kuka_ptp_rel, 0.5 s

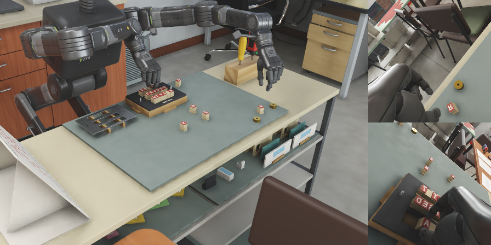R joints 123 8 -92 122 71 -96 115, 409 55 69, 1 1 -100, 100 -2 1, 8, tips 15 30 124, 15 62 126, 6 45 62, -11 42 56, -22 42 51. L joints 119 35 -96 48 102 -62 -7, 748 294 126, 1 0 -100, -94 35 -1, 15, tips 15 -26 124, 15 -68 125, 6 -43 74, -10 -41 66, -22 -39 59. Torso joints 125. Base. Camera 1498 -897 793, -59 62 -52, 70 71 4

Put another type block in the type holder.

R: PTP_REL {A1 1.03, A2 0.20, A3 1.61, A4 -0.05, A5 1.76, A6 -0.79, A7 -0.55}
R: GRIP(15.4)
R: SET_thumb({thumb_x -0.3, thumb_y -5.1, thumb_z 0.1})
R: SET_index({index_x -1.0, index_y 6.7, index_z 0.1})
R: SET_middle({middle_x 0.0, middle_y -1.0, middle_z 4.6})
R: SET_ring({ring_x 0.1, ring_y -0.4, ring_z 3.3})
R: SET_little({little_x 0.0, little_y -1.2, little_z 2.6})
L: PTP_REL {A1 -4.17, A2 1.80, A3 -2.31, A4 3.74, A5 -0.54, A6 6.26, A7 1.39}
L: GRIP(14.8)
